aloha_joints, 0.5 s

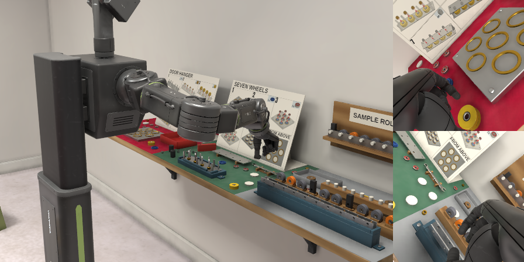R joints 106 101 -115 127 74 -48 13, 402 -370 153, 0 0 -100, 96 30 0, 12, tips 14 22 91, 14 57 92, 5 36 62, -9 34 55, -18 33 50. L joints 73 78 -115 46 162 -39 -74, 430 665 27, 0 0 -100, -100 9 0, 34, tips 13 -8 105, 13 -72 106, 5 -37 62, -8 -34 55, -18 -33 50. Torso joints 722. Base. Camera -625 -1411 640, 57 78 -27, 81 -59 1
[1.271, 1.362, -2.003, 0.809, 2.826, -0.674, -1.295, 0.42, 0.013, -0.008, 0.105, 0.013, -0.072, 0.106, 0.005, -0.037, 0.062, -0.008, -0.034, 0.055, -0.018, -0.033, 0.050, 1.851, 1.768, -2.007, 2.220, 1.289, -0.839, 0.229, 0.15, 0.014, 0.022, 0.091, 0.014, 0.057, 0.092, 0.005, 0.036, 0.062, -0.009, 0.034, 0.055, -0.018, 0.033, 0.050, 0.722, 0.000, 0.000, 0.000]

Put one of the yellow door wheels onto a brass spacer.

[1.256, 1.352, -1.999, 0.790, 2.843, -0.680, -1.308, 0.39, 0.013, -0.011, 0.105, 0.013, -0.070, 0.106, 0.005, -0.037, 0.063, -0.008, -0.034, 0.055, -0.018, -0.033, 0.050, 1.867, 1.782, -1.999, 2.206, 1.318, -0.858, 0.191, 0.15, 0.014, 0.022, 0.091, 0.014, 0.056, 0.092, 0.005, 0.036, 0.062, -0.009, 0.034, 0.055, -0.018, 0.033, 0.050, 0.720, 0.000, 0.000, 0.000]
